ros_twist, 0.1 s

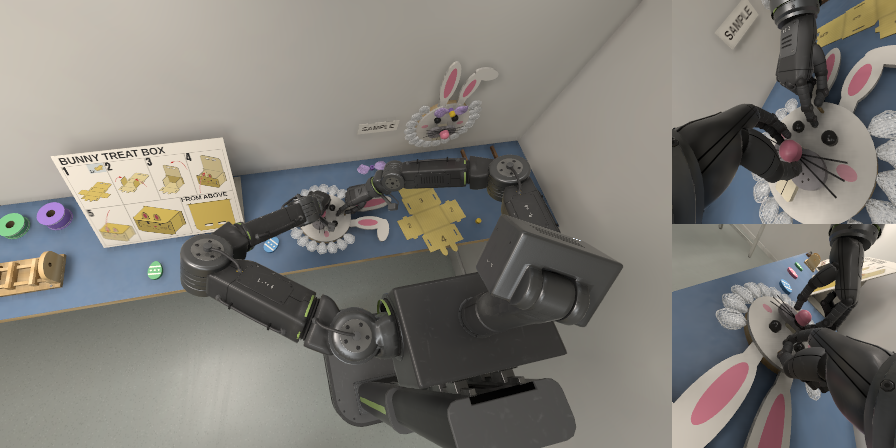R 480 79 23, 0 4 -100, 6 100 4, 0, tips 28 66 79, 24 92 102, 5 34 54, -9 31 49, -19 31 46. L 474 186 57, 0 0 -100, -83 55 0, 33, tips 13 -16 104, 20 -62 105, 6 -62 105, -8 -34 52, -19 -33 48. Base. Camera 20 296 1019, 39 -14 -91, -20 -98 7

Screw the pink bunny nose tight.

right_twist: {linear: {x: 0.000, y: 0.000, z: 0.000}, angular: {x: 0.00, y: 0.00, z: 0.00}}
right_gripper: {position: 0.000}
right_thumb: {thumb_x: 0.000, thumb_y: 0.000, thumb_z: 0.000}
right_index: {index_x: 0.000, index_y: 0.000, index_z: 0.000}
right_middle: {middle_x: 0.000, middle_y: 0.000, middle_z: 0.000}
right_ring: {ring_x: 0.000, ring_y: 0.000, ring_z: 0.000}
right_little: {little_x: 0.000, little_y: 0.000, little_z: 0.000}
left_twist: {linear: {x: 0.000, y: 0.000, z: 0.000}, angular: {x: 0.01, y: 0.00, z: 1.57}}
left_gripper: {position: 0.034}
left_thumb: {thumb_x: 0.000, thumb_y: 0.000, thumb_z: 0.000}
left_index: {index_x: 0.000, index_y: 0.000, index_z: 0.000}
left_middle: {middle_x: 0.000, middle_y: 0.000, middle_z: 0.000}
left_ring: {ring_x: 0.000, ring_y: 0.000, ring_z: 0.000}
left_little: {little_x: 0.000, little_y: 0.000, little_z: 0.000}
cmd_vel: {linear: {x: 0.000, y: 0.000}, angular: {z: 0.00}}
